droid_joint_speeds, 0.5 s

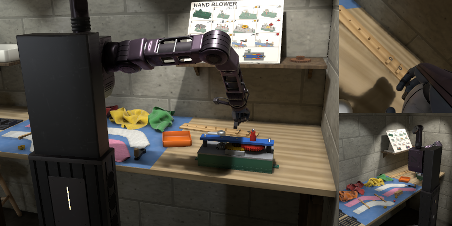R joints 54 108 -98 101 92 -9 3, 293 -528 96, 0 1 -100, 99 -17 0, 19, tips 14 18 91, 14 62 92, 5 37 62, -9 34 55, -18 33 50. Torso joints 708. Base. Camera -1077 -582 579, 93 23 -29, 23 -97 -4

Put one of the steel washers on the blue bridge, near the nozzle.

[0.07, -0.71, 0.22, -0.66, -0.27, -0.31, 0.37, 0.83, 0.000, 0.009, -0.003, 0.002, -0.014, -0.004, 0.000, 0.001, -0.003, 0.000, -0.002, 0.000, 0.000, 0.000, -0.002, 0.000, 0.000, 0.000, 0.000]
